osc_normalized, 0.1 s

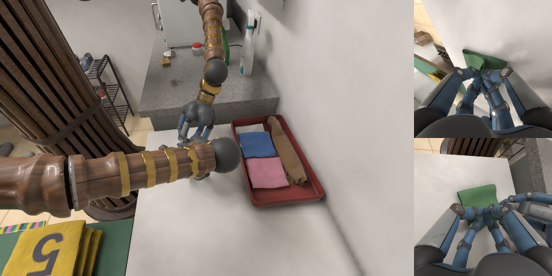R 601 -95 869, -58 34 -74, 50 87 1, 3, tips 0 -13 176, 9 -2 173, 2 10 174, -11 3 174. L 579 -32 868, -25 -52 -82, 19 80 -57, 2, tips 0 11 177, 13 -3 177, 1 -11 175, -11 1 176. Base. Camera 834 -444 1419, -26 62 -74, 94 33 -5

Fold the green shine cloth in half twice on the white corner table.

[0.000, 0.000, 0.000, 0.000, 0.000, 0.000, 1.00, 0.000, 0.000, 0.000, 0.000, 0.000, 0.000, 0.000, 0.000, 0.000, 0.000, 0.000, 0.000, 0.000, 0.000, 0.000, 0.000, 0.000, 0.000, 1.00, 0.000, 0.000, 0.000, 0.000, 0.000, 0.000, 0.000, 0.000, 0.000, 0.000, 0.000, 0.000, 0.000, 0.000, 0.000]
